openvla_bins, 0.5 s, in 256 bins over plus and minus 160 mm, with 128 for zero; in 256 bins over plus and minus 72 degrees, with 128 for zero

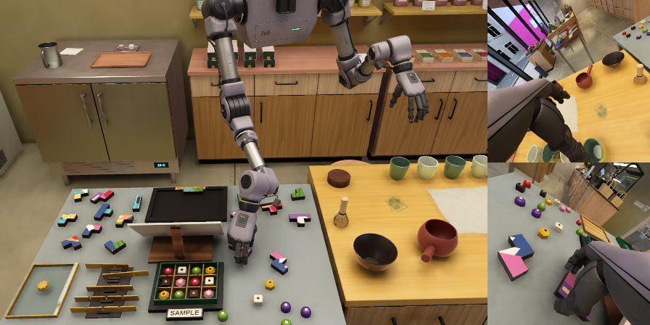R 10 282 1226, 1 82 57, -35 54 -77, 58, tips 15 10 124, 24 83 125, 5 83 125, -11 40 66, -27 38 59. L 560 -178 1371, 1 82 57, -36 -53 77, 96, tips 15 12 123, 26 -105 124, 5 -106 125, -16 -106 122, -40 -102 103. Base. Camera 953, -1 -82 -57

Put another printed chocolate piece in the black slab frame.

128 131 130 128 128 128 130 128 133 128 128 125 128 128 123 128 128 128 128 128 128 128 128 128 128 128 128 128 255 128 128 128 128 128 128 128 128 128 128 128 128 128 128 128 128 128 128
